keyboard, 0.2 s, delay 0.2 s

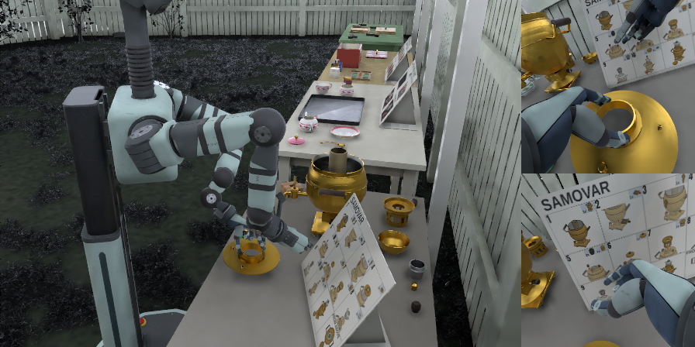R 119 779 1151, 22 58 78, 80 35 -49, 20, tips 12 17 104, 13 62 105, 5 37 62, -8 33 56. L -35 854 1214, 16 86 -49, -95 0 -31, 63, tips 12 -5 105, 20 -81 107, 5 -80 105, -8 -35 47. Base. Camera 1611, 0 44 90, 100 0 0

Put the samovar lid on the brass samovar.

R> x1 L> d10 r38 w17 e6 x15
